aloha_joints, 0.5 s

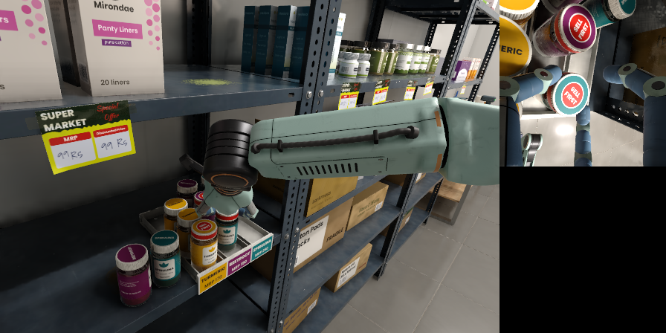R joints -33 1 94 -54 63 145, 544 122 973, 59 -37 -72, -16 -92 35, 53, tips 0 -34 147, 29 17 146, -31 19 147. Torso joints 19. Base. Camera 104 416 1295, 72 -57 -40, -59 -80 8
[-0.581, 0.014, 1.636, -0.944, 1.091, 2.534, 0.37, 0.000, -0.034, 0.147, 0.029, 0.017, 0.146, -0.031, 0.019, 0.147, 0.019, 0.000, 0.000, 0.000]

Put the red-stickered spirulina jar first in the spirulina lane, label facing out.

[-0.561, -0.046, 1.652, -0.898, 1.025, 2.378, 0.23, 0.000, -0.027, 0.145, 0.022, 0.012, 0.145, -0.023, 0.013, 0.144, 0.019, 0.000, 0.000, 0.000]
